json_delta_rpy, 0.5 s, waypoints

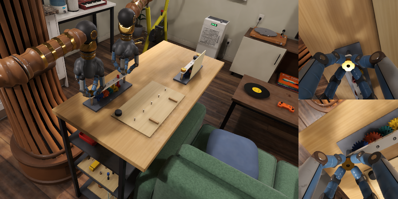R 504 -90 98, 0 0 -100, 98 19 0, 24, tips 0 -21 179, 21 0 179, 0 22 179, -22 0 179. L 525 159 97, 0 0 -100, 93 37 0, 24, tips 0 22 179, 22 0 179, 0 -22 178, -22 0 179. Camera 1038 -658 703, -30 71 -64, 88 47 11

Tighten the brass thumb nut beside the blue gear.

{"right": {"position": {"x": 0.4, "y": -1.8, "z": 0.1}, "rotation": {"roll": -0.2, "pitch": -0.3, "yaw": -55.6}, "grip": 0.05, "thumb": {"thumb_x": 0.0, "thumb_y": 8.3, "thumb_z": -3.8}, "index": {"index_x": -12.1, "index_y": 0.7, "index_z": -6.3}, "middle": {"middle_x": -3.4, "middle_y": -12.6, "middle_z": -6.1}, "ring": {"ring_x": 12.3, "ring_y": -1.7, "ring_z": -6.3}}, "left": {"position": {"x": 0.1, "y": 0.8, "z": -1.0}, "rotation": {"roll": -0.2, "pitch": 0.1, "yaw": -54.8}, "grip": 0.05, "thumb": {"thumb_x": 0.0, "thumb_y": -8.7, "thumb_z": -4.2}, "index": {"index_x": -13.9, "index_y": 2.3, "index_z": -7.0}, "middle": {"middle_x": 1.5, "middle_y": 11.0, "middle_z": -5.6}, "ring": {"ring_x": 14.2, "ring_y": -0.1, "ring_z": -6.6}}}
